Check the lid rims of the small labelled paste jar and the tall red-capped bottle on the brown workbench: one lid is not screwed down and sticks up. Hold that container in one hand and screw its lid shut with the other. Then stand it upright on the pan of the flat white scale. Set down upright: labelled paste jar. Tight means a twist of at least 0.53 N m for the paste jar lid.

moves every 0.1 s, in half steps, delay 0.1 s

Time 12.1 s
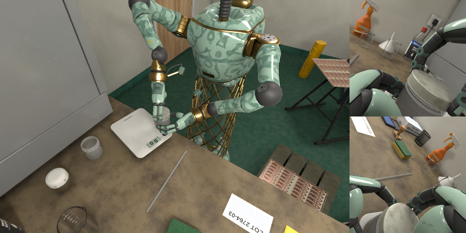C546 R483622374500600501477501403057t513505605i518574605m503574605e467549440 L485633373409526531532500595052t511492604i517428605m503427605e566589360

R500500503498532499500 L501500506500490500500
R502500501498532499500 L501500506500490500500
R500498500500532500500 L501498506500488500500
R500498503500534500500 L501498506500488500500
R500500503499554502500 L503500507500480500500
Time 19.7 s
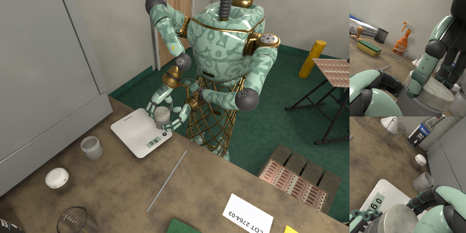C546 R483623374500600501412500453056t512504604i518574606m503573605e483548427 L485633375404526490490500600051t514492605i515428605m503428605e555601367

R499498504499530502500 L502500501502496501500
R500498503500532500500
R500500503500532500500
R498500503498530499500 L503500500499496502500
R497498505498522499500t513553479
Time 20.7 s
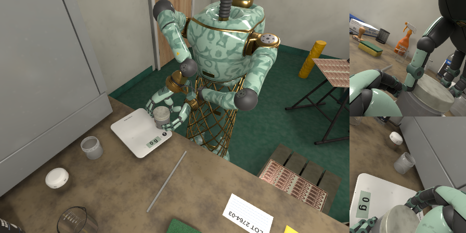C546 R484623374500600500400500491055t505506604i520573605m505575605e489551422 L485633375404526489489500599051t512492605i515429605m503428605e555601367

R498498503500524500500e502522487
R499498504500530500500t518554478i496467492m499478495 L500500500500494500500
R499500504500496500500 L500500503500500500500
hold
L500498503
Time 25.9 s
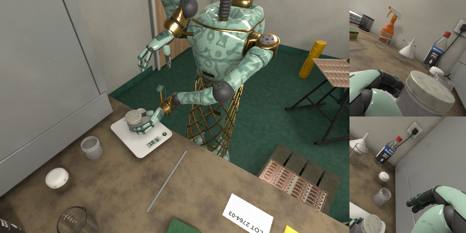C546 R481583388485599492412483456080t513493604i518586605m503585605e484530451 L457640377404527493493499600052t513493604i518429605m503428605e539605382

L504500501
R506500499 L506500499
L507498497
L504498498
R503500500
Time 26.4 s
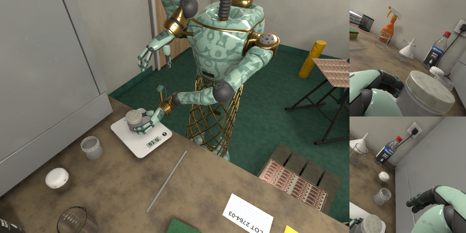C546 R481583388485599492412483456080t513493604i518586605m503585605e485530451 L457640377404527493493499600052t513493604i518429605m503428605e540605381

hold
Lt502470494i499518497m501511498
Lt500487499i500508499m500505499
Lt500501500i500499500m500499500
Lt500502500i500498500m500498500
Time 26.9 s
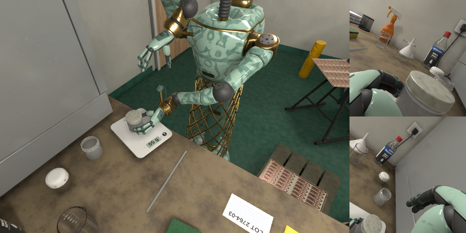C546 R481583388485599492412483456080t513493604i518586605m503585605e485530451 L457640377404527493493499600053t513494604i517428605m503428605e540605382

Lt501502500i500497500m500497500
Lt501503500i500496500m500496500
Lt501510499i500491500m500491500
Lt500515498i500488500m500486500
Li500489499
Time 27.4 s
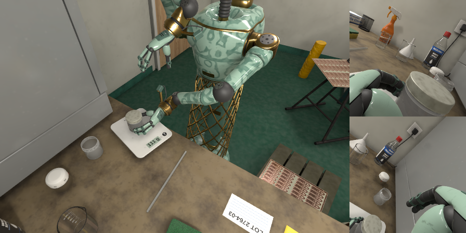C546 R481583388485599492412483456080t513493604i518586605m503585605e485530451 L457640377404527493493499600065t513500604i518422605m503422605e540605382

Lt500506499
hold
hold
hold
hold
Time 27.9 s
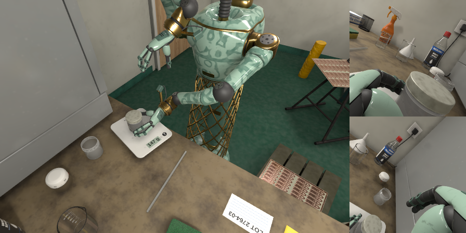C546 R481583388485599492412483456080t513493604i518586605m503585605e485530451 L457640376404527493493499600081t513511603i518411604m503411605e540605382

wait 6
L504498501
L516496502
L533492501
L554482504
L571472503
L575458504
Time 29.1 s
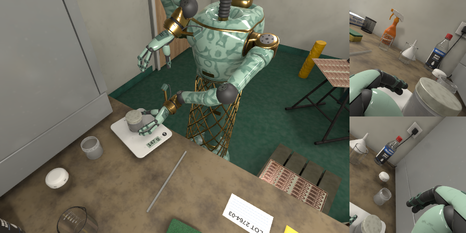C546 R481583388485599492412483456080t513493604i518586605m503585605e484530451 L464638377404527493493499600081t513511603i518411604m503411605e543603377

L570444505
L561436504
L551438504
L537450504
L525466503
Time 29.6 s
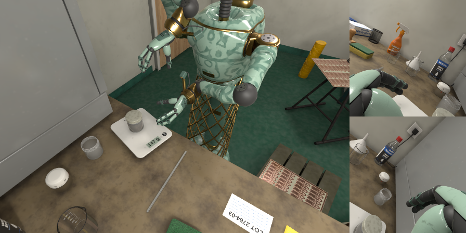C546 R482583387485599492412483456080t513493604i518586605m503585605e484530451 L482623378404527494493499600081t513511603i518411604m503410605e553595366

L513482502
hold
L500498503
hold
hold
hold
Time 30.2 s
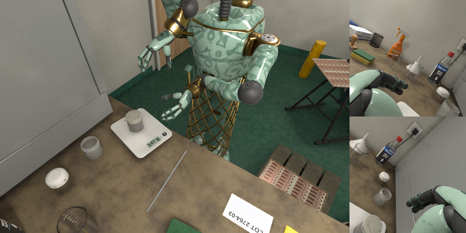C546 R482583388485599492412483456080t513493604i518586605m503585605e484530451 L485618378404526493493499600081t513511603i518411604m503410605e555592364

hold
L500502503
hold
L500500503
hold
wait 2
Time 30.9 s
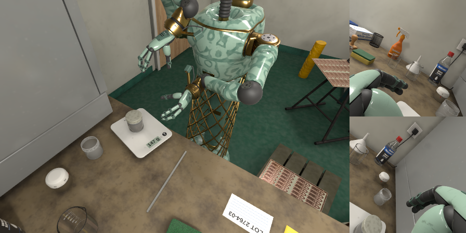C546 R481583387485599492412483456080t513493604i518586605m503585605e484530451 L485619378404526493493499600081t513511603i518411604m503410605e555592364

hold
hold
hold
hold
hold
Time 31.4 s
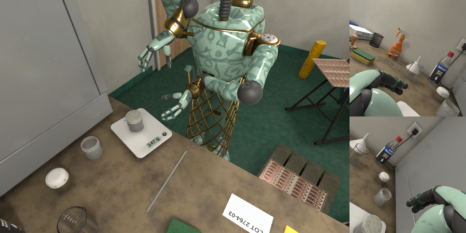C546 R482583387485599492412483456080t513493604i518586605m503585605e484530451 L485618378404526493493499600081t513511603i518411604m503410605e555592364

done
